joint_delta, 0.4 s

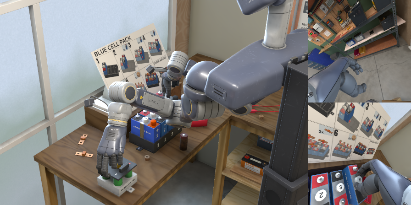R joints -12 43 -33 83 -13 -106 63, 541 -21 175, 0 0 -100, 88 -47 0, 15, tips 14 33 124, 24 62 125, 6 64 126, -10 43 56, -22 42 51. L joints -19 52 70 123 -85 -94 32, 226 458 229, 0 0 -100, 62 -79 0, 34, tips 15 -22 124, 24 -71 125, 6 -72 125, -10 -40 66, -21 -39 60. Torso joints 632. Base. Camera -666 954 1085, 68 -51 -52, -60 -80 1

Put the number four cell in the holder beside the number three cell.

R501489498498495511505486t503527488i497485494m500484493r500501499l500500500 L500500501501501500499499t500500500i500500500m500500501r500500500l499500499 B500500500
